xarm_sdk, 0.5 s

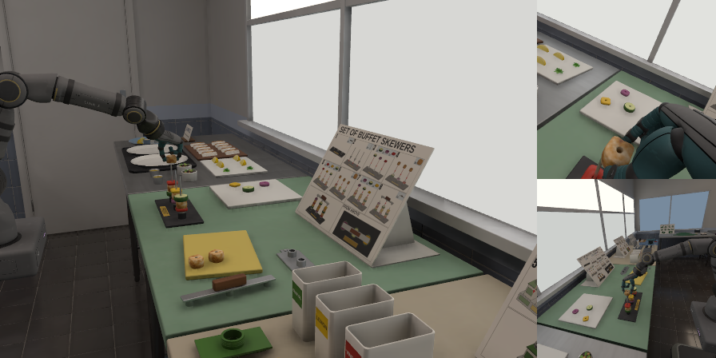R 570 102 159, 0 42 -91, 100 0 0, 15, tips 13 19 105, 13 58 105, 5 36 58. Base. Camera 373 -1395 473, 32 91 -25, 94 -33 -1
arm.set_servo_cartesian([569.8, 102.1, 159.1, -179.9, -25.1, 90.2])
arm.set_gripper_position(162)
arm.move_thumb(12.7, 19.2, 104.8)
arm.move_index(12.6, 58.0, 105.4)
arm.move_middle(5.3, 36.5, 57.5)
base.move(0.0, 0.0, 0.0)

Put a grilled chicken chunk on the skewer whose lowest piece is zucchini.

arm.set_servo_cartesian([570.4, 114.9, 144.8, -179.9, -25.0, 90.3])
arm.set_gripper_position(4)
arm.move_thumb(12.8, 23.5, 104.2)
arm.move_index(12.9, 54.2, 104.7)
